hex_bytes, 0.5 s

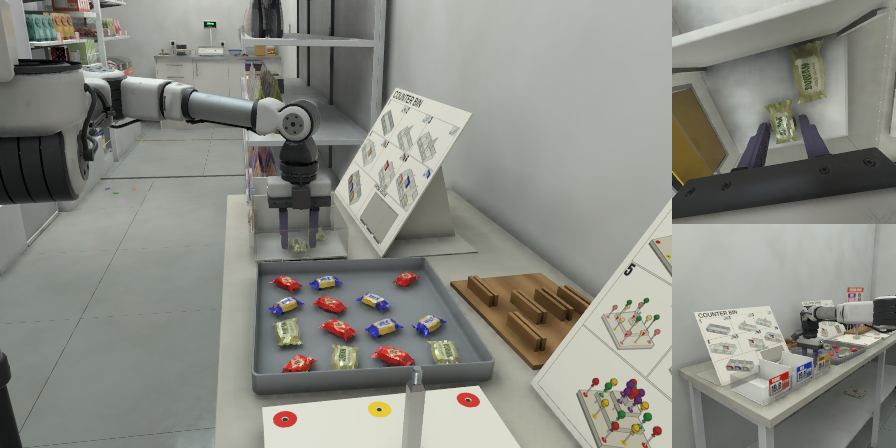R -63 374 919, -1 100 0, 98 1 18, 41. Base. Camera 1247, 1 35 94, 100 -2 0

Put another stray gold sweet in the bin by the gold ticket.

6967C04D8800800800A06800800800
